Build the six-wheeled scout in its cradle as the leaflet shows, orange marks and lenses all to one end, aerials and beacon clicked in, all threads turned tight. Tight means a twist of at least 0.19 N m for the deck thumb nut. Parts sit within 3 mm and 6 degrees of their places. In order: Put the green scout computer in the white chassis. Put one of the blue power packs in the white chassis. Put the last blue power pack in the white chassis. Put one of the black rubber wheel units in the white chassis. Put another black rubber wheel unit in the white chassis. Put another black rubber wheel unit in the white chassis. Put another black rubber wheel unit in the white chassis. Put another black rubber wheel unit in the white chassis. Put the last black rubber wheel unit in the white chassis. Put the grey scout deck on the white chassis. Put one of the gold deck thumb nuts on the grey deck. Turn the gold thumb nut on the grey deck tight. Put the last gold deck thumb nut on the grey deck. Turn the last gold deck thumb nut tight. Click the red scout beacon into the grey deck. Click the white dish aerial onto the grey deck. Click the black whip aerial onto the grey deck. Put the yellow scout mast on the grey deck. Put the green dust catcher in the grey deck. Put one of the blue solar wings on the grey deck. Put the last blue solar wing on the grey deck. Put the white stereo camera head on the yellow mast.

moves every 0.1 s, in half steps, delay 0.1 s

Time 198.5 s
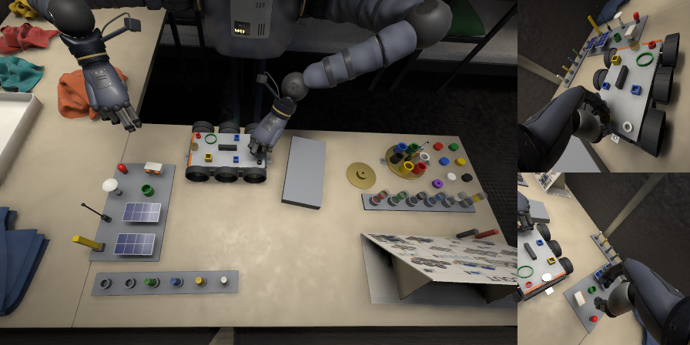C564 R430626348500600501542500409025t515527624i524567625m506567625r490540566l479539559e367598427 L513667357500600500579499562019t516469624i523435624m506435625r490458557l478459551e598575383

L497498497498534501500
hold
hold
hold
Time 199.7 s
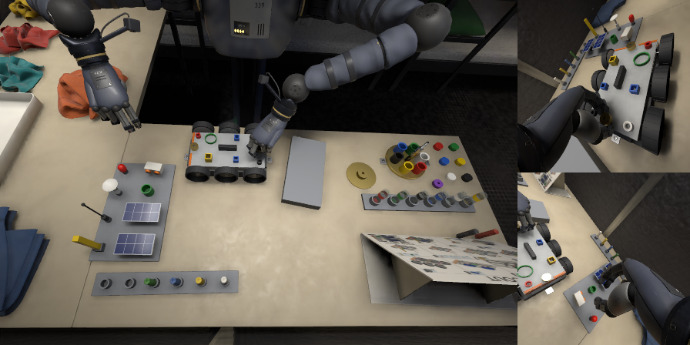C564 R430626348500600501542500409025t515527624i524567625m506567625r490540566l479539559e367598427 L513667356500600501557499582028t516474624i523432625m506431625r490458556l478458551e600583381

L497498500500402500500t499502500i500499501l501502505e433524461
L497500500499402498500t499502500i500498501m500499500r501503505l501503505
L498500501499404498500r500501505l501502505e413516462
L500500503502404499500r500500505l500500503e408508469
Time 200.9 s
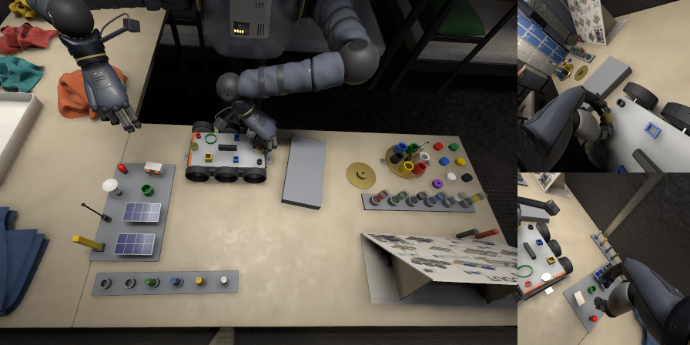C564 R430626348500600501542500409025t515527624i524567625m506567625r490540566l479539559e367598427 L513667356500600500408500539021t515471624i524436625m506435625r490460566l479461559e564594368

Lt501489497i499505499l501499497
L502500499500504500500t501489497i499506498r500500497
L502500499500534500500m500504498r500500497l500500498e512482503
L503500500500572500500l500500498
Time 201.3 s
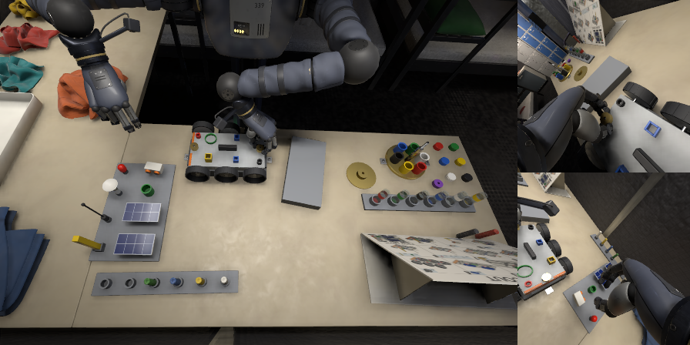C564 R430626348501600501542500409025t515527624i524567625m506567625r490540566l479539559e367598427 L513667356500600500413500549019t515470624i523437625m506436625r490460562l479460556e565592369

L503498500500592500500t501490498m500503499r500500497l500500498
L502498499500596500500t500491498i500504499l500499498e558468515
L502500499500598500500t500490497i499505499r500499497l500499498
L500500500500598500500t500488497l500499498e578474524
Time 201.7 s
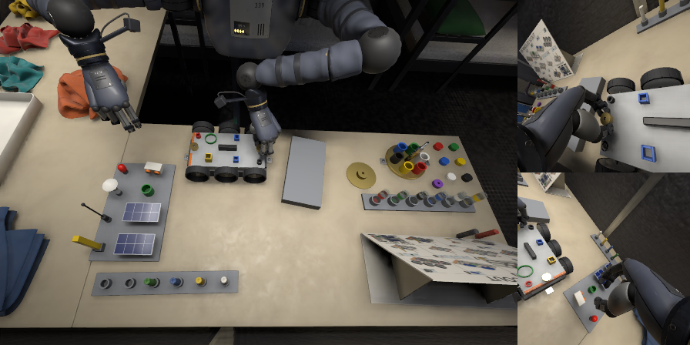C564 R430627348501600501542500409025t515527624i524567625m506567625r490540566l479539559e367598427 L513667356500600500457500590019t516471624i524437625m506436625r490460559l479460554e573587370

L500498500498598501500r500499498l500499498
L502498499498598501500m500503499r500499498e586482536
L502500499501598502500l500499499
L499500498501596502500e561476538
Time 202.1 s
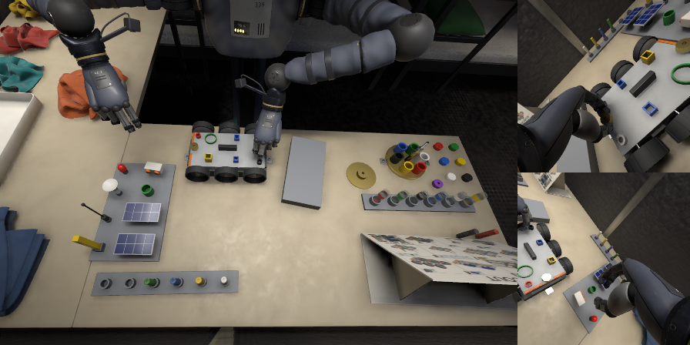C564 R430626348500600501542500409025t515527624i524567625m506567625r490540566l479539559e367597427 L513667356500600500539500592019t516470624i523436625m506436625r490458556l478458551e595582379

L499500498500592500500i500506498r499498499
L498500501500590500500e495436522
L499498498500566503500
L499498498500530503500
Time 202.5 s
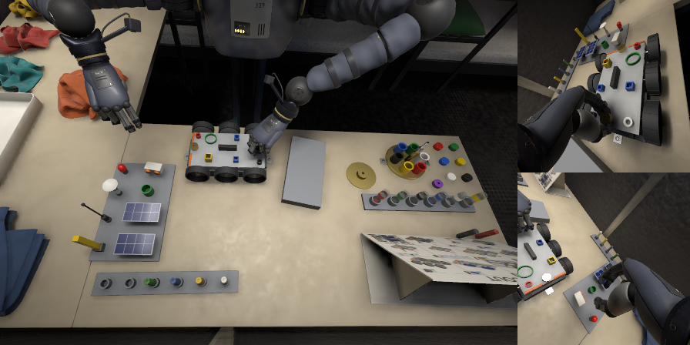C564 R430627348500600501542500409025t515527624i524567625m506567625r490540566l479539559e367598427 L513667356500600500585500553019t515470624i524437625m506436625r490457556l478458551e596571384

L499498498
hold
hold
L499500498500502500500t500494498i499503499m500502499
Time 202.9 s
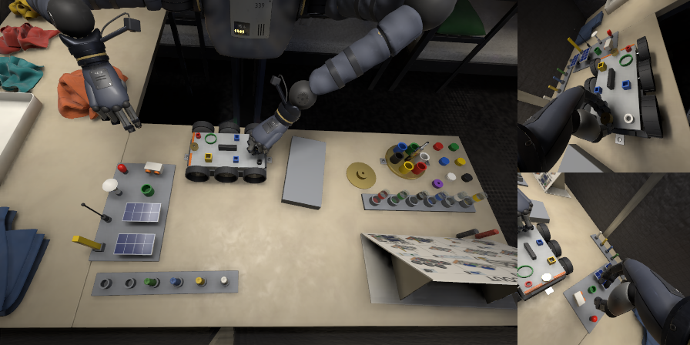C564 R430626348500600501542500409025t515527624i524567625m506567625r490540566l479539559e367598427 L513667356500600500587500550019t515470624i524437625m506436625r490457556l478458551e595569384

Lt499500500i499500500m499500500e504504499
Lt500501500i500498500m500498500
L500500500500492500500t500502500i500497500m500497500e520524499
L498502501500464500500t500503500i501496500m501495500e537560496
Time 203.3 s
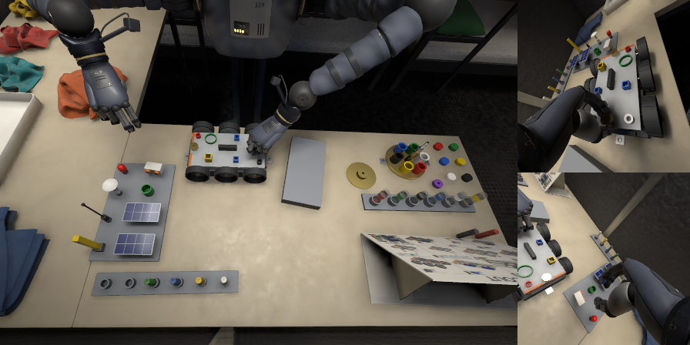C564 R430626348501600501542500409025t515527624i524567625m506567625r490540566l479539559e367598427 L513667356500600500586500551023t516473625i524435625m506434625r490457556l478458551e597571384

L501502502500432500500t500505499i500495500m500496500r500501502l500501501
L502498499500414500500r501504503l501502505e499562480
L499498498500406500500t500502500r500501505l500501503
L496500501500402500500r500501503l501502505e437524460
